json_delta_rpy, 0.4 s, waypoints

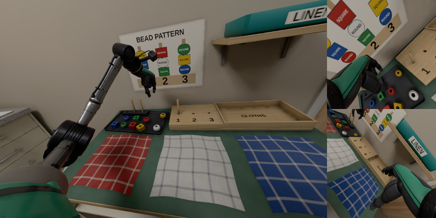R 515 -189 265, 9 0 -100, 74 67 7, 96, tips 15 -12 123, 21 106 124, 4 106 125, -13 107 122, -28 104 102. L 603 390 184, -1 -1 -100, -99 -16 1, 22, tips 15 -20 124, 16 -71 125, 6 -44 74, -10 -40 66, -21 -39 60. Base. Head 32 17. Camera 201 49 380, 71 50 -50, 50 -85 -14

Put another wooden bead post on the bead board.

{"right": {"position": {"x": -0.2, "y": 0.0, "z": 0.1}}, "left": {"position": {"x": -7.0, "y": 59.3, "z": -4.6}, "rotation": {"roll": 0.3, "pitch": 0.1, "yaw": 6.3}, "grip": 0.20, "thumb": {"thumb_x": 0.0, "thumb_y": -4.1, "thumb_z": -0.5}, "index": {"index_x": -0.4, "index_y": 3.4, "index_z": -0.8}, "middle": {"middle_x": 0.0, "middle_y": 0.0, "middle_z": -0.3}, "ring": {"ring_x": 0.0, "ring_y": 0.0, "ring_z": -1.0}, "little": {"little_x": 0.2, "little_y": -0.1, "little_z": 0.0}}}
